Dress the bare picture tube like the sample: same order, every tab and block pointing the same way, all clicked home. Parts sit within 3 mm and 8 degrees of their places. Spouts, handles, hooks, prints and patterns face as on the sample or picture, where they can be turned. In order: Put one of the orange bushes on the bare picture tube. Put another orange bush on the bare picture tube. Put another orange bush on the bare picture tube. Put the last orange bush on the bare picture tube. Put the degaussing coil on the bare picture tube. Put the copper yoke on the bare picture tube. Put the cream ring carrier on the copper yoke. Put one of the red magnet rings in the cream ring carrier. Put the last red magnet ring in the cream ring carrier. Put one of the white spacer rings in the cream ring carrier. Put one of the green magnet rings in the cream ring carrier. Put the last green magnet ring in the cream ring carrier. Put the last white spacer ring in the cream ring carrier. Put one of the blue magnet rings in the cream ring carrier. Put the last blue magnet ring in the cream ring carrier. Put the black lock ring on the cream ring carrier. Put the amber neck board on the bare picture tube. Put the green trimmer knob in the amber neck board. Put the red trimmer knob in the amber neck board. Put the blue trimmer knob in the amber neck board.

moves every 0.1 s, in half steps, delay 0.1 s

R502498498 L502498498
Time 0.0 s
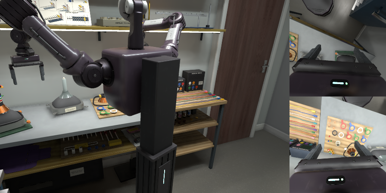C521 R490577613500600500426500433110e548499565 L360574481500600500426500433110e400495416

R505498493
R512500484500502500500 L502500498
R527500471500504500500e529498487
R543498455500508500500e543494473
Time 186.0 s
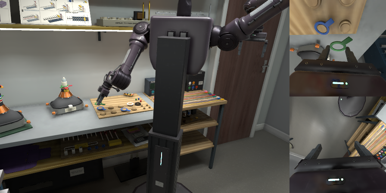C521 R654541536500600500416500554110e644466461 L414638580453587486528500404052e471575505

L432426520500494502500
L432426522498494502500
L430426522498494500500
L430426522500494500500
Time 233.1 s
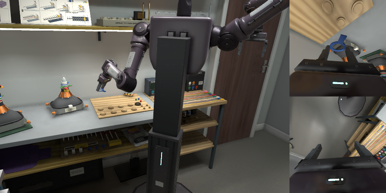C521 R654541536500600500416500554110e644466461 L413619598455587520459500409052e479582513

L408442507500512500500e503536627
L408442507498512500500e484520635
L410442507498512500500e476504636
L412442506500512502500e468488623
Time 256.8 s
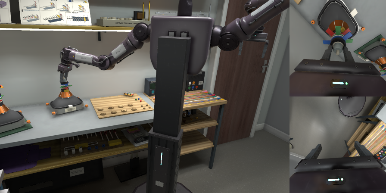C521 R655542536500600501416499554110e645466461 L350608600472596507479501402039e440561554

L500548496
L500546496
L502540496
L502534496
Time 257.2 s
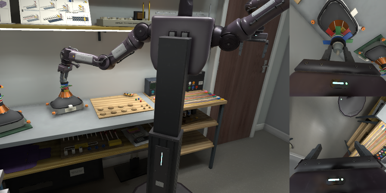C521 R654542536500600501416499554110e644466461 L350608600472596507479500402039e440561554

L502524496
L502512496
L502506496
L502502496
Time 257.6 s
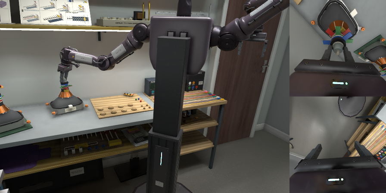C521 R653541537500600500416500554110e644466461 L350608600473596506479500402039e440562555

hold
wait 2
L502492496
L502484496
L502480498
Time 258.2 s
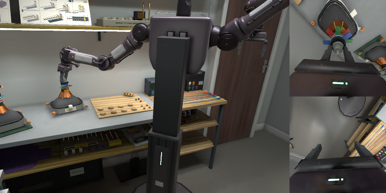C521 R653541537500600500416500554110e644466461 L350607600474596506479500402039e440562555

L502480498
L502486496
hold
hold
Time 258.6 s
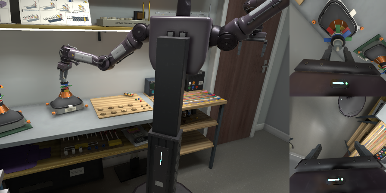C521 R653541537500600500416500554110e644466461 L350604600474596506479500402039e440562556

hold
hold
L502498498
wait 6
L502488498
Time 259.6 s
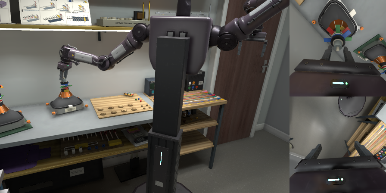C521 R653541537500600500416500554110e644466461 L350604600474596506479500402039e440562556

L502476498
L504464502
L511462507500502502533e499494512
L527474521
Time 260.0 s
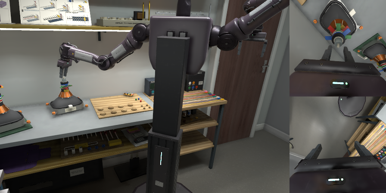C521 R653541537500600500416500554110e644466461 L351598601473596506478500402039e440561558

L544490535500502502500
L564504549500504504500
L577512557502506504500
L583522559502508504500
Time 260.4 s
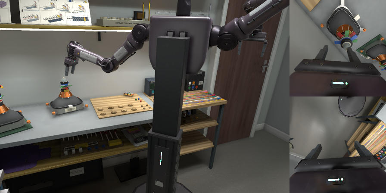C521 R653541537500600500416500554110e644466461 L364598612471595508475500403072e449568562

L587530554501508506500
L587536552503506506500
L585538550502506504500
L585540550502506504500
